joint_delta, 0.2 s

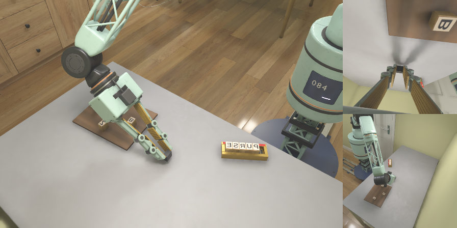R joints 35 61 79 34 76 -149, 769 -289 44, -7 71 -70, -100 -10 0, 25. Torso joints 157. Base. Camera 1120 47 730, -52 -43 -74, -62 78 -2

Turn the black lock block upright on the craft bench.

R499504503499489497487 B500500500
